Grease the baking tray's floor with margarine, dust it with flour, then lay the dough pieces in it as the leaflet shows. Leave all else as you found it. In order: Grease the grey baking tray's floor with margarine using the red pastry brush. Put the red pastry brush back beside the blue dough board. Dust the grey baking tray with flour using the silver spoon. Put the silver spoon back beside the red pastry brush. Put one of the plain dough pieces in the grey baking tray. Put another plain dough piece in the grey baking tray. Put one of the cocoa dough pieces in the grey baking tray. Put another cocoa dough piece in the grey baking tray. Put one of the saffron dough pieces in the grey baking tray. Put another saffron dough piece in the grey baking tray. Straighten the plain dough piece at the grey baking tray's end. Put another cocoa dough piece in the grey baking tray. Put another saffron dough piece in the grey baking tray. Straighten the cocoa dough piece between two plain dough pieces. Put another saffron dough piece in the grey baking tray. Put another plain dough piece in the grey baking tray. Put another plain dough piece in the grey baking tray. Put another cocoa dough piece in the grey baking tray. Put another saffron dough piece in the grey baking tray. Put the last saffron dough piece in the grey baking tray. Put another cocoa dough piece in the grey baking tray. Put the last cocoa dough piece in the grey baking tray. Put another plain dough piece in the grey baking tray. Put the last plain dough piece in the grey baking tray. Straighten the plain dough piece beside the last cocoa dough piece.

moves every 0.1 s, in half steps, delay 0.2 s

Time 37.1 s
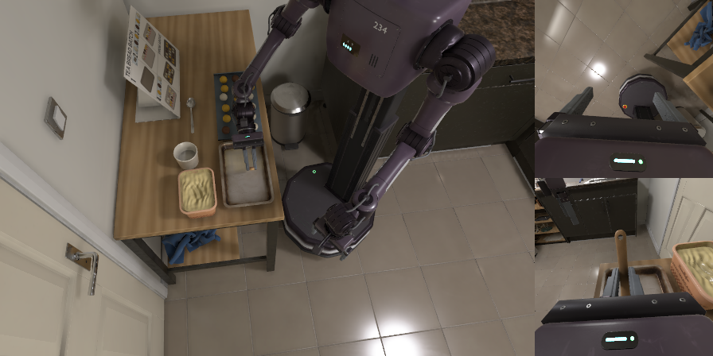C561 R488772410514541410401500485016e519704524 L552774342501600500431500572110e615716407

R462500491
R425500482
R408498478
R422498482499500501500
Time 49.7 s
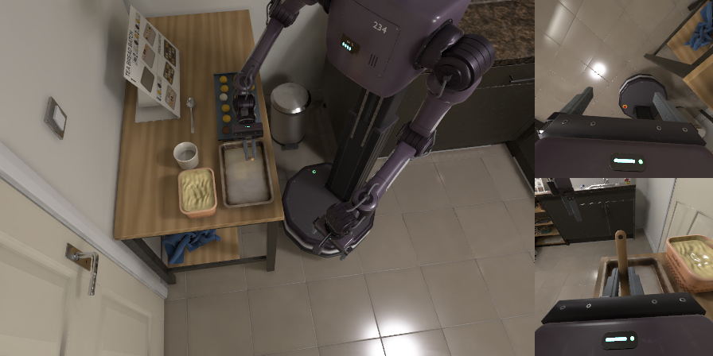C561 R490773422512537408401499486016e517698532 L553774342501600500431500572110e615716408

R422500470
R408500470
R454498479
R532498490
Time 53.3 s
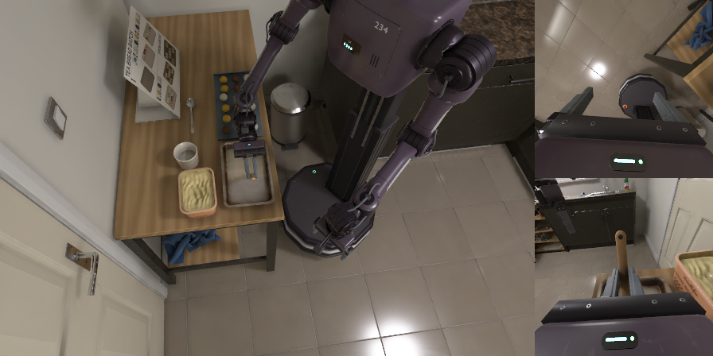C561 R491773402513533406401500486016e516706519 L553774343500600500431500572110e615716408

R445500487
R413498484
R410500484499500501500
R412498485
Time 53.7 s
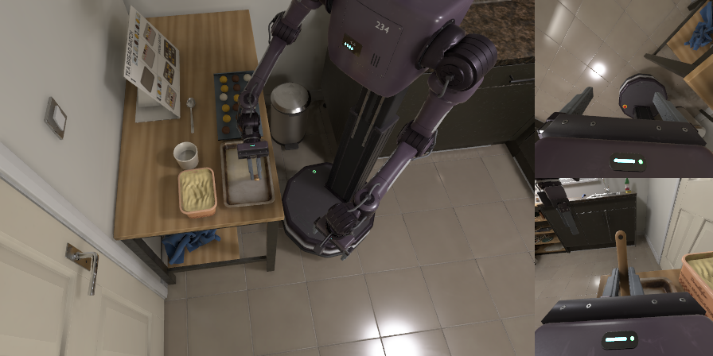C561 R490773400513532406401500486016e518707519 L553774342501600500431500572110e615716407

R427498488499500501500
R490498495
R559498503
R594498509
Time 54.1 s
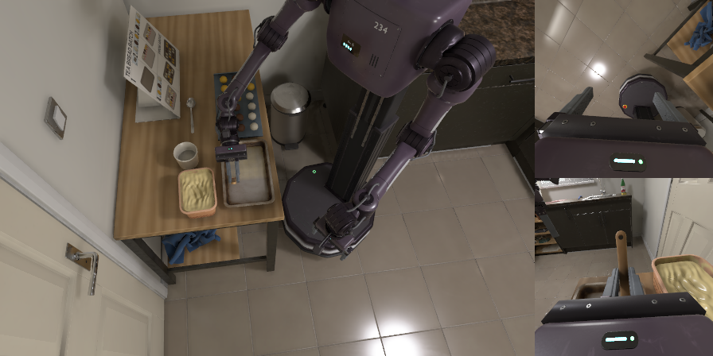C561 R472773397513531406401500486016e506706509 L553774342501600500431500572110e615716407

R599496511
R594498509
R576498507497500500500
R513498496
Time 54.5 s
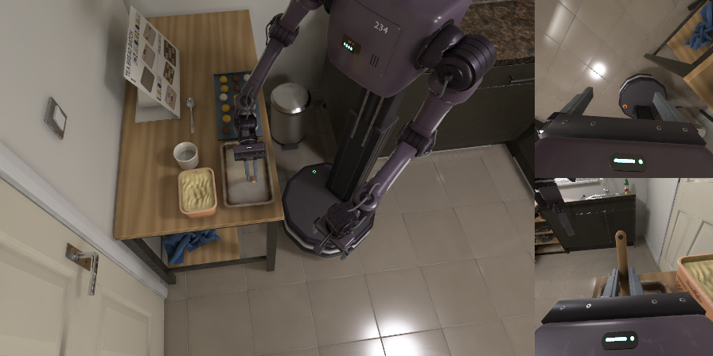C561 R492773399513531406401499486016e516707516 L553774343500600500431500572110e615716408

R445498487
R412500482
R407500484
R412498485
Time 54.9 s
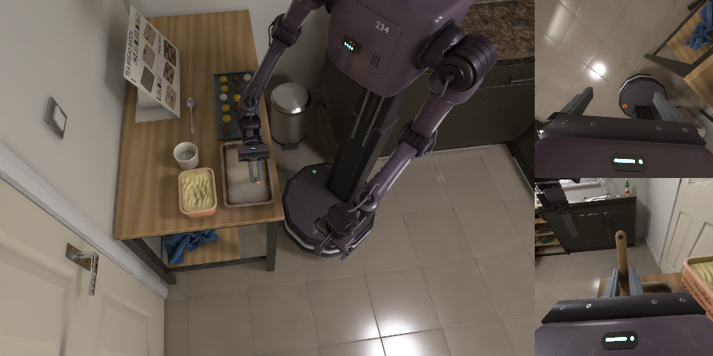C561 R490773398513530406401500486016e518708517 L553774342501600500431500572110e615716407

R427498488499500501500
R492498497
R558498507
R593498511
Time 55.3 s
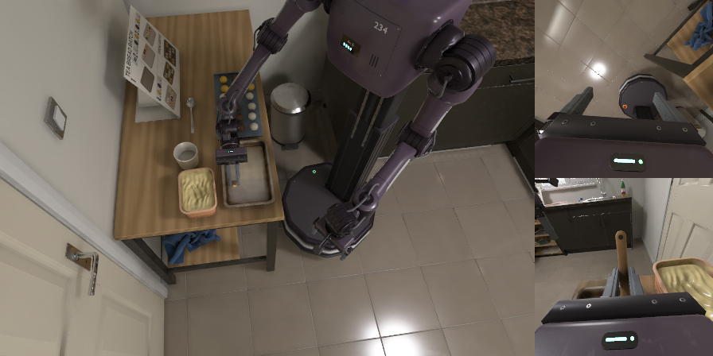C561 R473773394513530405401500486016e506707507 L553774342501600500431500572110e615716407

R592498509497500500500
R555498504
R517498501
hold
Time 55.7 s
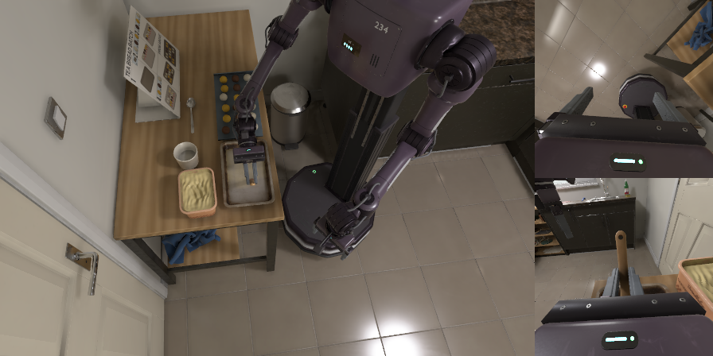C561 R490773396513529405401499486016e515708514 L553774343500600500431500572110e615716408

hold
R541500504
R569500508
R521498500
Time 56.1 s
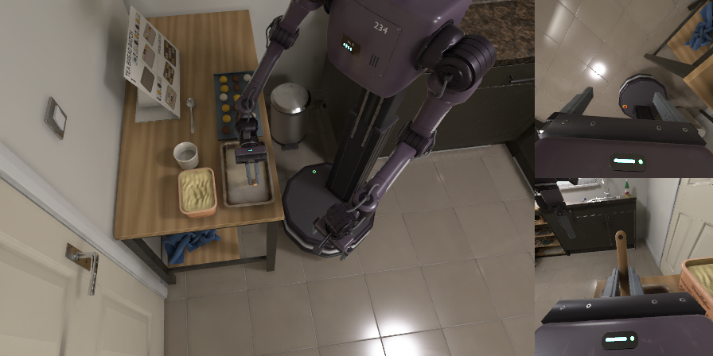C561 R491773396513529405401500486016e516708515 L552774342501600500431500572110e615716407

R452498489
R413500481497500500500
R407500484
R410500487
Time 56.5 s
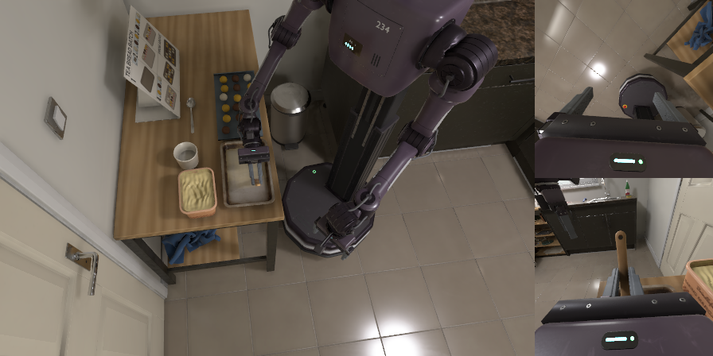C561 R491773395513529405401499486016e517709515 L553774343500600500431500572110e615716407

R426498489
R492498497
R561498505
R594498509
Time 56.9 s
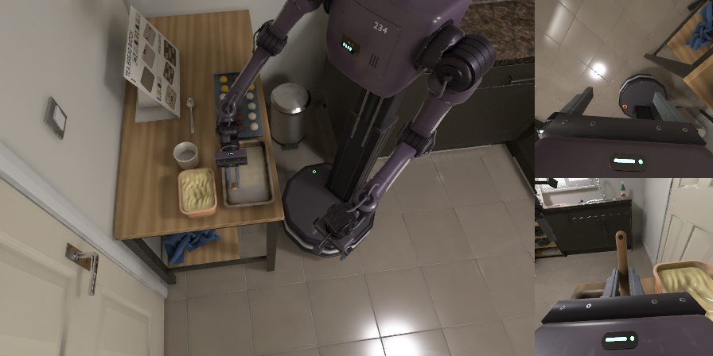C561 R473773392513528405401499486016e506707505 L553774342501600500431500572110e615716407

R597496510
R593498508497500500500
R578500506
R514498495499500499500
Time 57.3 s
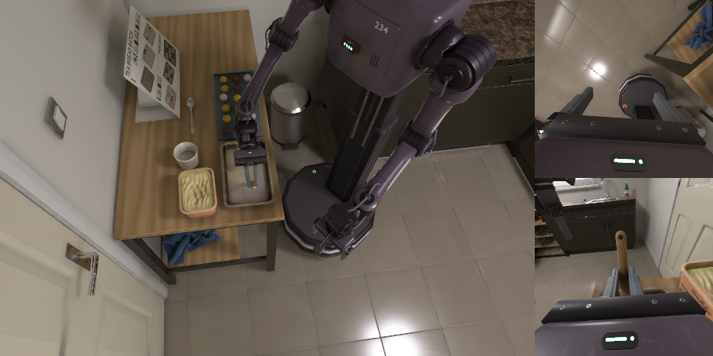C561 R492773394513528405401499486016e515709512 L553774343500600500431500572110e615716408

R445498487499500499500
R413500484
R409500482
R412498482
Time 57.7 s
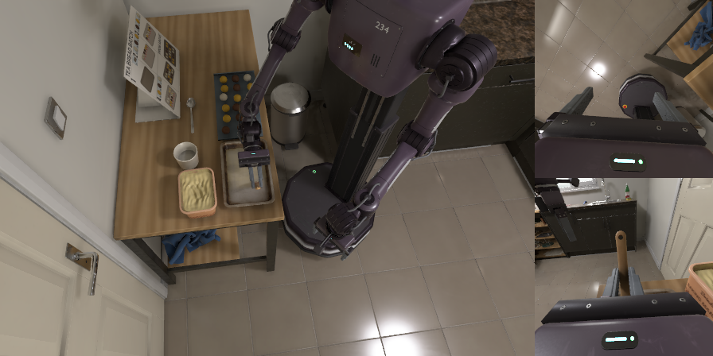C561 R491773392513527405401500486016e517709512 L553774342501600500431500572110e615716407

R427498485499500501500
R493498495
R559498506
R593498511
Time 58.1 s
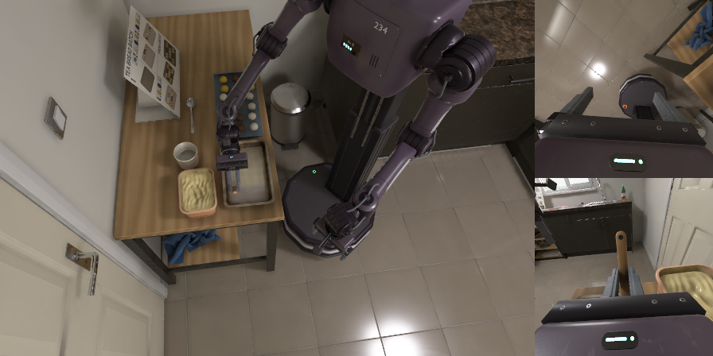C561 R474773388513527405401500486016e505708502 L553774342501600500431500572110e615716407

R597498510497500500500e562512530
R593498508
R578498506
R514498498
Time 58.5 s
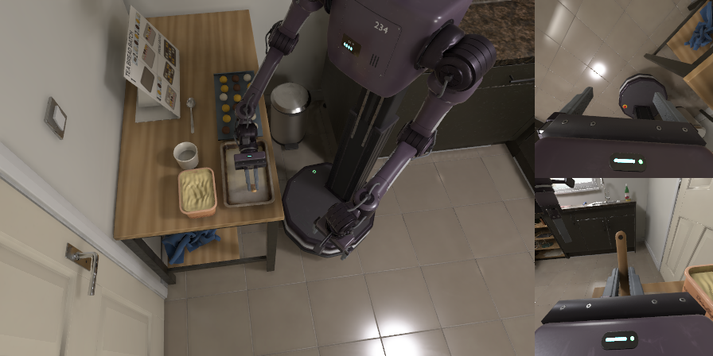C561 R493773390513526404401500486016e516710509 L553774343500600500431500572110e615716408

R447500489
R413500484497500500500
R407498484
R409498485
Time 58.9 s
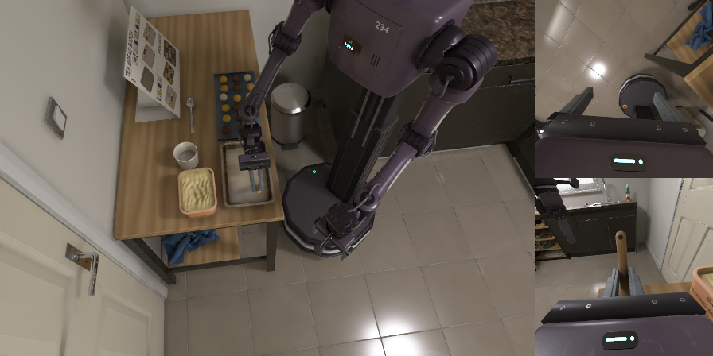C561 R492773389513526404401500486016e518711509 L553774342500600500431500572110e615716407

R427498488
R492498497
R559498506
R593498511
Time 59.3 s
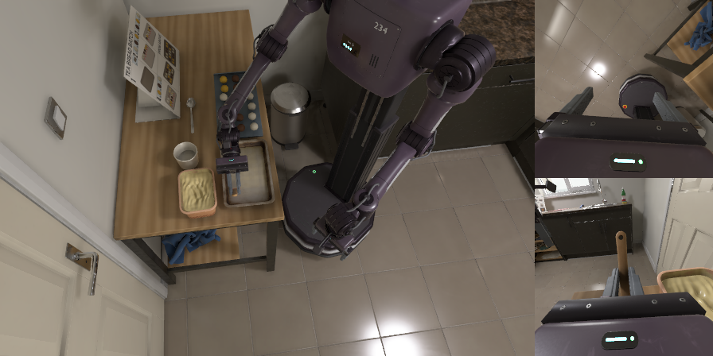C561 R474773386513525404401500486016e506709499 L553774342501600500431500572110e615716407

R599498511497500500500
R593498508
R579498504
R513500496
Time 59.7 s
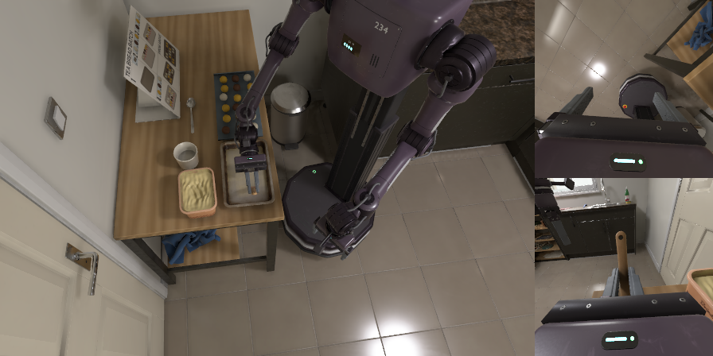C561 R493773388513525404401499486016e516711507 L553774343500600500431500572110e615716408

R444500488
R412498485
R409500485499500501500
R412498485
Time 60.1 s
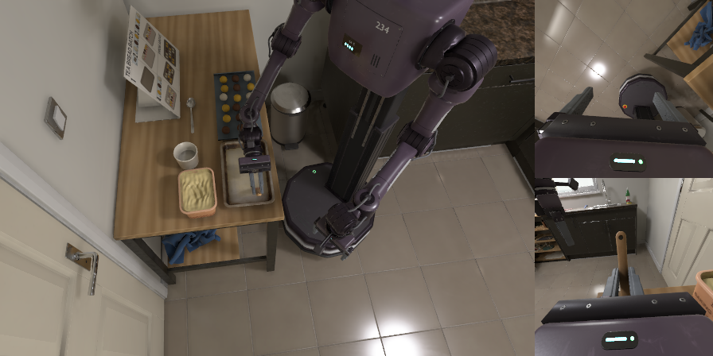C561 R492773386513524404401500486016e518711507 L553774342500600500431500572110e615716407

R426498486499500501500
R490496495
R559498506
R593498511
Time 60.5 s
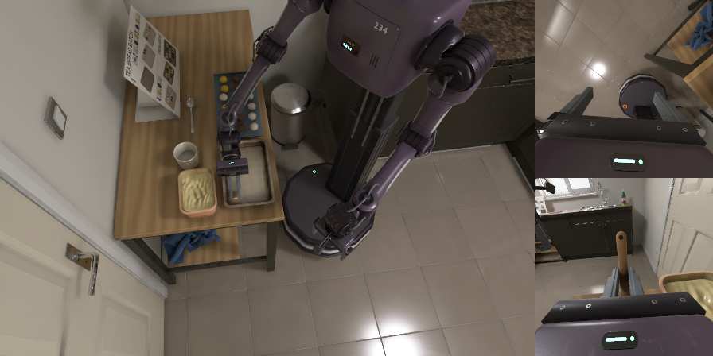C561 R474773383513523404401500486016e505709497 L553774342501600500431500572110e615716407

R592496509
R555496504497500500500
R517500501
hold
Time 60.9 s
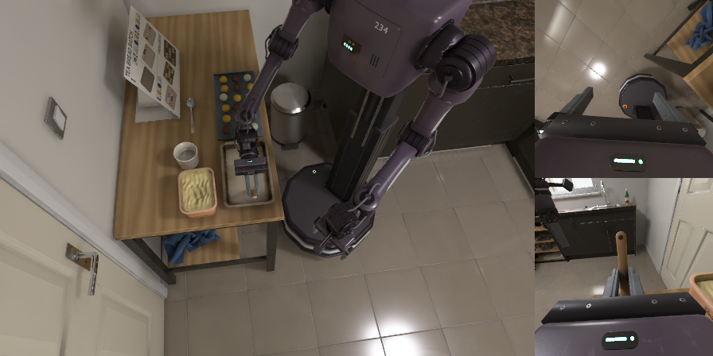C561 R492773385513523404401499486016e515711504 L553774343500600500431500572110e615716408

hold
R539498505
R566498508
R518498500
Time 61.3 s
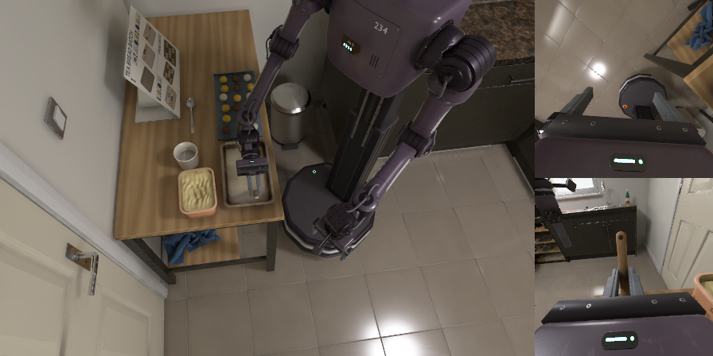C561 R493773384513523404401499486016e516712504 L552774342501600500431500572110e615716407

R450498486499500499500
R413498478499500499500
R408500478
R412498482
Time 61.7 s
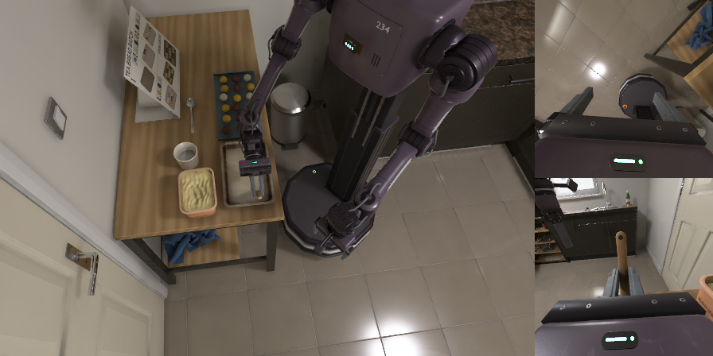C561 R492773383513522403401500486016e517712504 L553774343500600500431500572110e615716407

R426498486
R492496497499500501500
R560498508499500501500
R591498512
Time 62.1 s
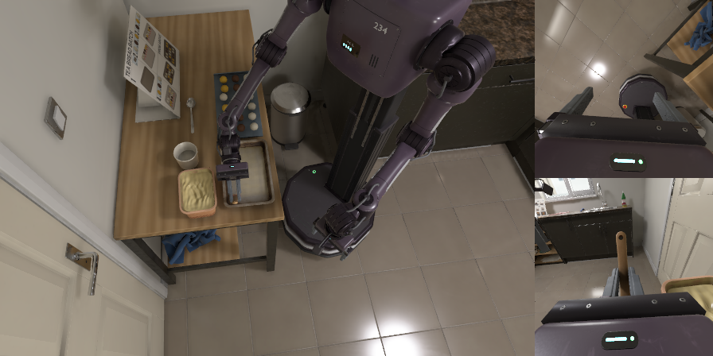C561 R475773379513522403401500486016e505709493 L553774342501600500431500572110e615716407

R597498512
R596498511497500500500
R577498508
R513498499
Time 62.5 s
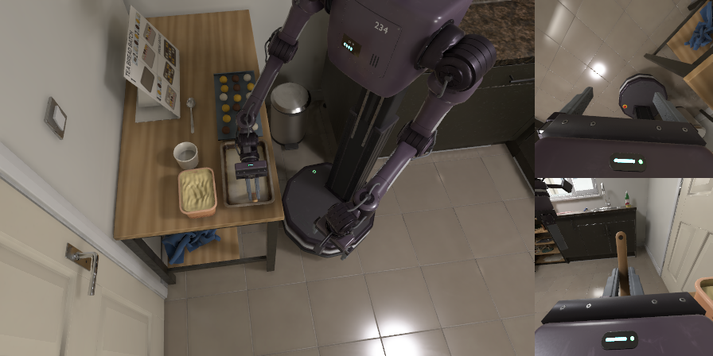C561 R494773381513522403401500486016e515712501 L553774343500600500431500572110e615716408

R445500490
R410500487
R409500488
R411498488499500501500
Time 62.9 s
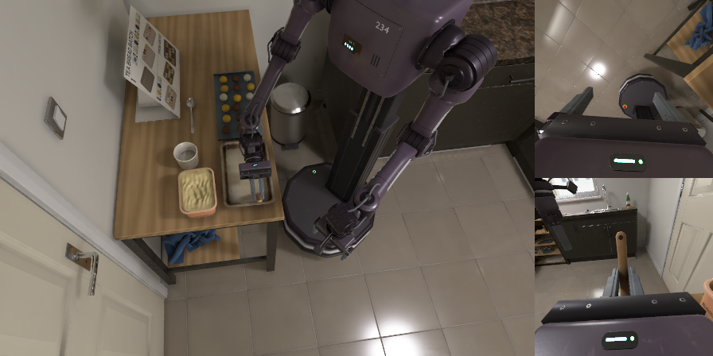C561 R493773380514521403401500486016e517712501 L553774342500600500431500572110e615716407

R424498490
R489498499
R559498509499500501500
R594498512
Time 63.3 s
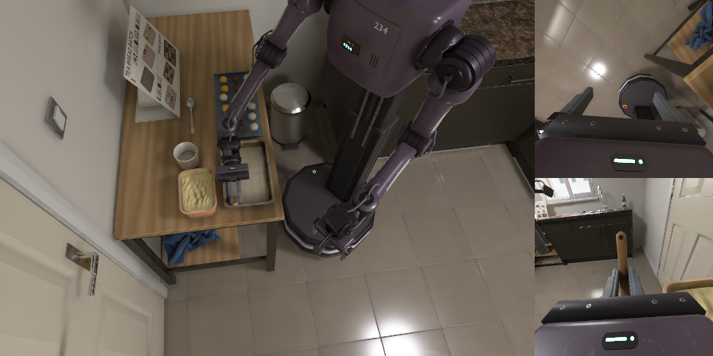C561 R475773378513520403401500486016e505709492 L553774342501600500431500572110e615716407

R597498512
R596498511
R580498509497500500500
R513498499
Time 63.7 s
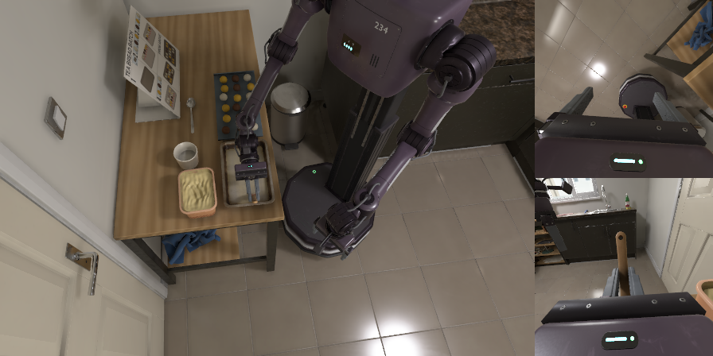C561 R494773380513520403401500486016e515712500 L553774343500600500431500572110e615716408

R445498490
R413498487
R409500488
R411498488
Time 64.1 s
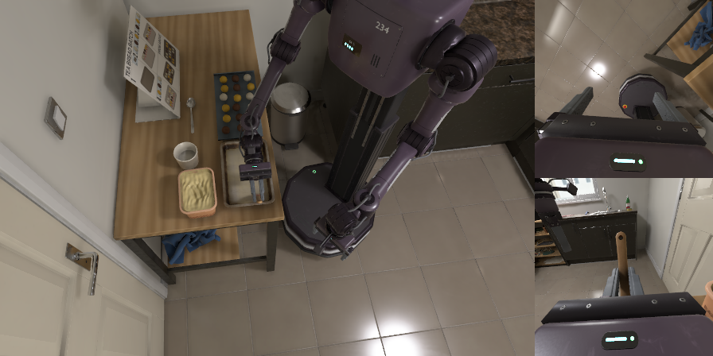C561 R493773379513519403401500486016e517713500 L553774342500600500431500572110e615716407

R424498490499500501500
R490498498
R558498507
R593498514
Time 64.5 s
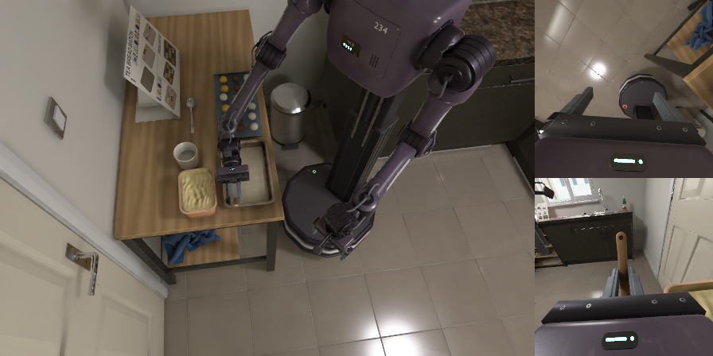C561 R475773377513519403401500486016e505709490 L553774342501600500431500572110e615716407

R598496514497502500500
R594496512
R577498508
R513500499
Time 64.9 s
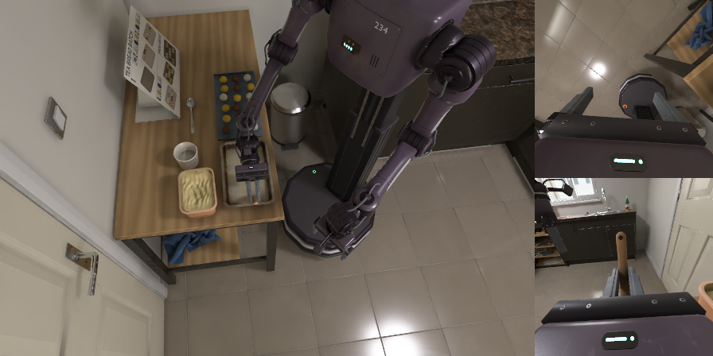C561 R494773379513518403401500487016e515712498 L553774343500600500431500572110e615716408

R449500492497498500500
R448498493
R480500499500500500500
hold
